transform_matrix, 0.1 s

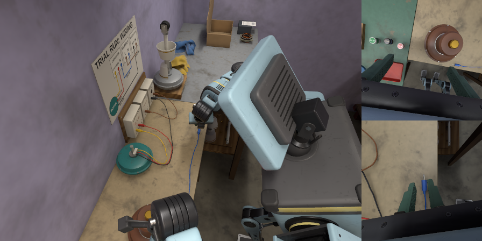R 440 -340 71, 10 -47 -88, -98 -21 0, 24. L 454 296 298, 25 0 -97, -1 -100 -1, 110. Base. Camera 346 452 922, 16 -67 -72, -98 -22 -2
right matrix: 0.187 -0.977 0.103 0.440 -0.858 -0.214 -0.466 -0.340 0.478 -0.001 -0.879 0.071; gripper: 0.024
left matrix: 0.968 -0.011 0.250 0.454 -0.012 -1.000 0.002 0.296 0.250 -0.005 -0.968 0.298; gripper: 0.110
base: 0.000 0.000 0.000

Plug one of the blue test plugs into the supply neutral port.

right matrix: 0.080 -0.996 0.049 0.440 -0.879 -0.093 -0.468 -0.339 0.471 -0.005 -0.882 0.056
left matrix: 0.968 -0.012 0.250 0.454 -0.012 -1.000 0.002 0.295 0.250 -0.005 -0.968 0.298
